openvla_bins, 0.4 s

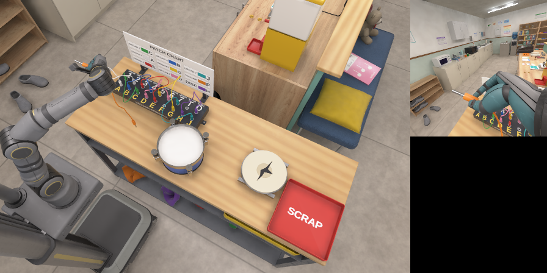R -416 -253 1001, -73 2 68, 36 -83 42, 2, tips 14 29 104, 13 49 106, 6 38 52. Base. Camera 1259, 0 -45 -89

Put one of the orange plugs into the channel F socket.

150 164 165 116 155 96 0 129 131 126 129 125 126 128 128 128 128 128 128
